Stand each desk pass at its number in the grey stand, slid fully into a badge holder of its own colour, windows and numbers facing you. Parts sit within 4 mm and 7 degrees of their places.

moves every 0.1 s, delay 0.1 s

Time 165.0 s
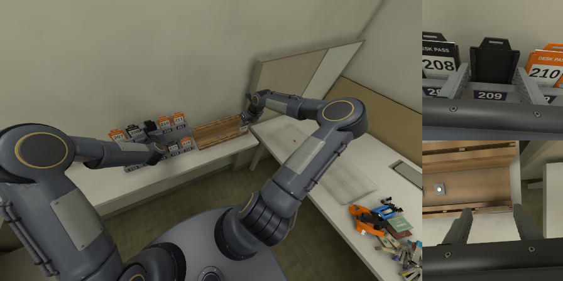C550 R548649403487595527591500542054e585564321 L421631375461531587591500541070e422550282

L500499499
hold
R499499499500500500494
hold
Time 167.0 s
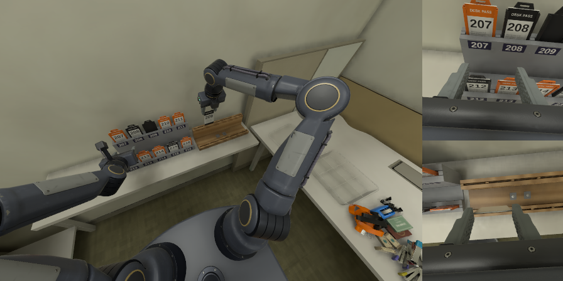C550 R493613387487595528591500541053e563551322 L403628337465552578591500542065e415536245

R446482483e469503516 L474496472494500498500
R446482484501499500500e465503515 L474497473494500498500
R446483485e461505513 L474497473494500497500
R448484485501500501500e460505511 L476497475495500497500
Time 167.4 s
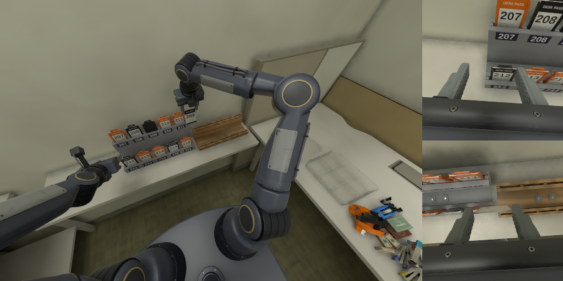C550 R470606381486595529591500542053e550552328 L393627325467560573591500541065e416535230

R447484485e456506509 L480497478496500498500
R447484485501500501500e453506507 L484498483
R447485486e450508504 L490499490
R446485487e446509500 L496499495
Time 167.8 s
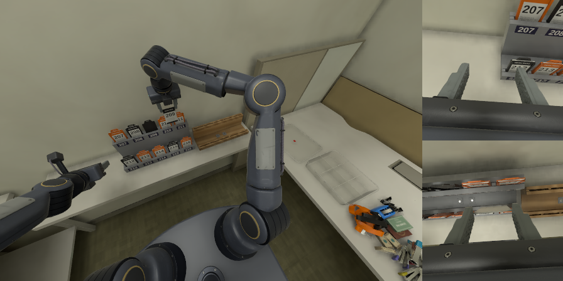C550 R445598374486594530591500542053e527555332 L384626317469564570591499541065e419535221

R447489490e445512496
R448494493501500501500e443516493
R458502501e452518494
R474510509e468517498
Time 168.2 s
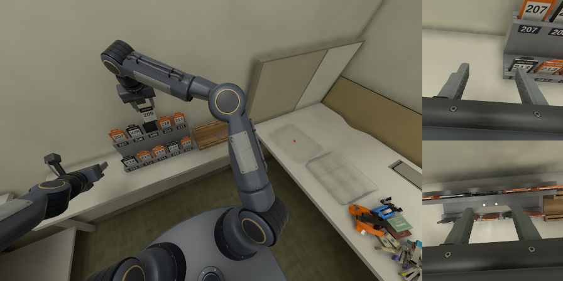C550 R426596371486594530591500542053e510559330 L384626317469564570591499541065e419535220

R490511512e485512502
R498506507e495506502
Re499502501
R501499499501500500500
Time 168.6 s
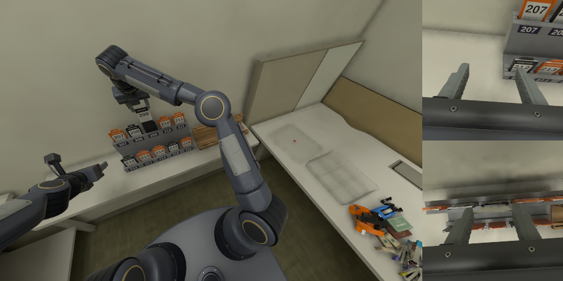C550 R421599374485594531591501542053e501564329 L384626317469564570591499541065e419535220

R502499499
hold
hold
hold
hold
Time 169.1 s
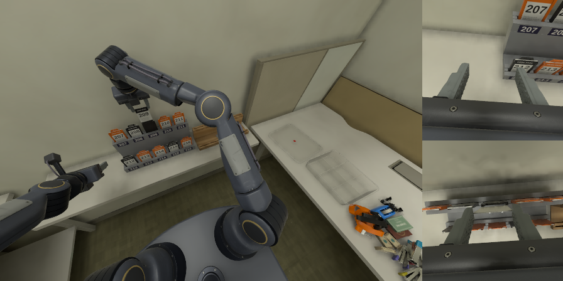C550 R421599374485594531591500542053e501564329 L384626317469564570591499541065e419535220

R502500500 L502499500
R503500500 L503499500
hold
hold
R501499499
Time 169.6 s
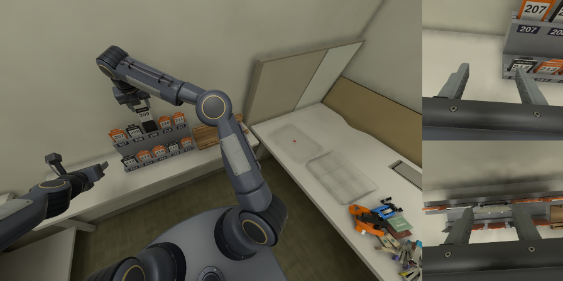C550 R422599375485594531591500542053e501564329 L385626317469564570591499541065e419535220

hold
R500501501
R500503503501500501500
R500505502
R501507500
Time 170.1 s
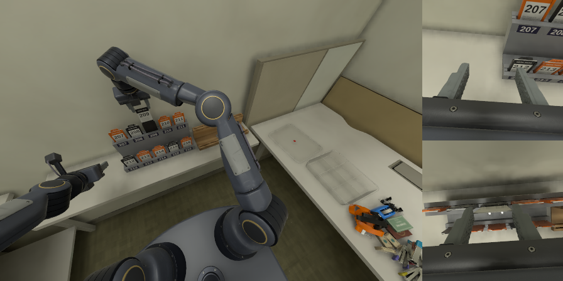C550 R421600375485594532591500542053e501564330 L385626317469564570591499541065e419535220

R501513499
R502519499
R502525499
R502528499
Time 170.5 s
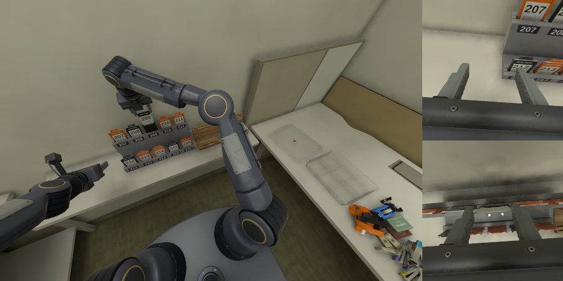C550 R421608375485593532591500542053e504565332 L385626317469564570591499541065e419535220

R501530498
R501527499e505508509
R501520499
R502512500
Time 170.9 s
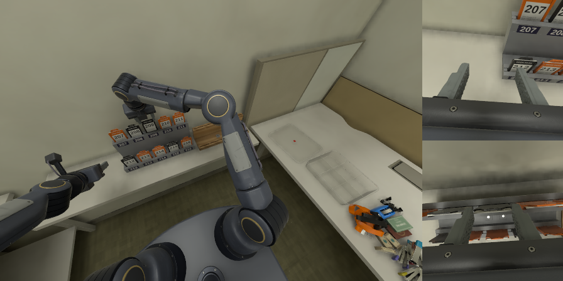C550 R421619375485593532591500542053e505567334 L385626317469564570591499541065e419535220

R501505499
R501501499
hold
L501499500
R501499499500500500510
R501499499500500500504
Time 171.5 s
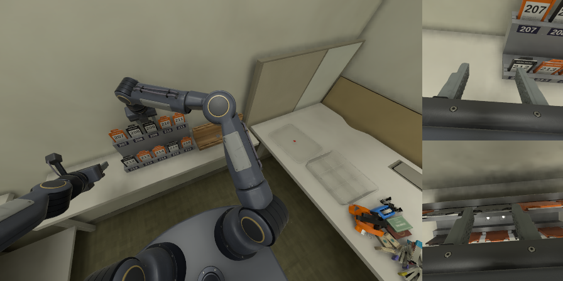C550 R421621375485593532591500542053e506568336 L385626317469564570591499541065e419535220

R501497499
R501488499
R503478499
R510471496
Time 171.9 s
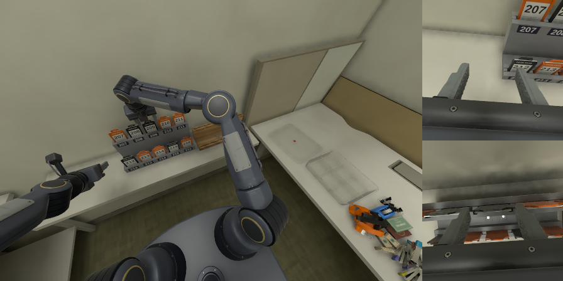C550 R421619375485593532591500542060e506568335 L385626317469564570591499541065e419535221

R519468493
R529469489
R534474486
R533479487e533484496
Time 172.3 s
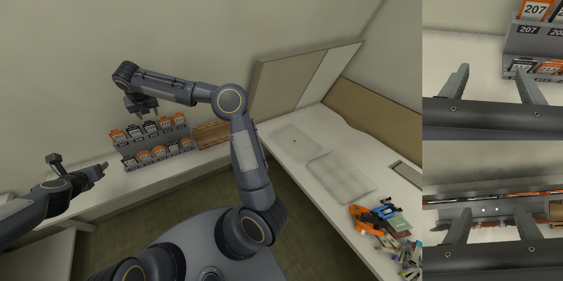C550 R431605371485593532591500542057e516558332 L385626317469564570591499541065e419535221

R525486490500500500500
R514492495
R505497498
hold
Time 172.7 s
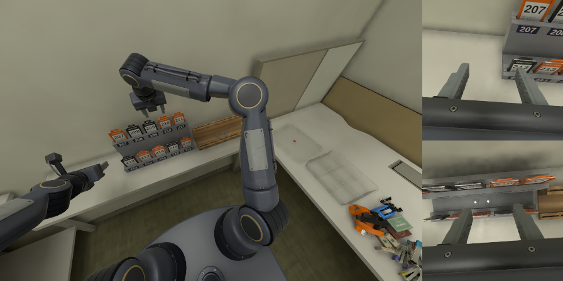C550 R438601369484593532591501542057e523555331 L385626317469564570591499541065e419535221

hold
hold
hold
hold
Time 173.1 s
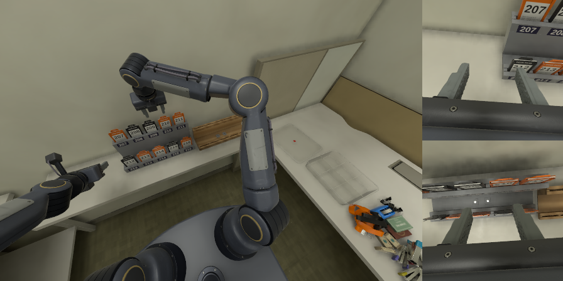C550 R438601369485593532591500542057e523555331 L385626317469564570591499541065e419535221

hold
hold
hold
hold
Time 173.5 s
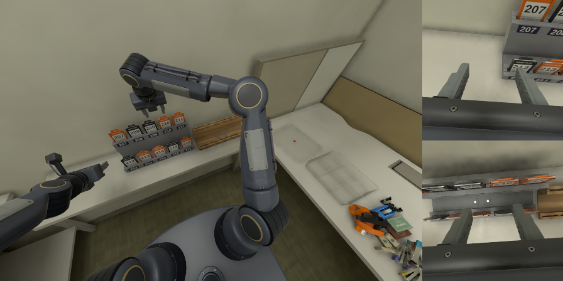C550 R438601369485593532591500542057e523555331 L385626317469564570591499541065e419535221

done
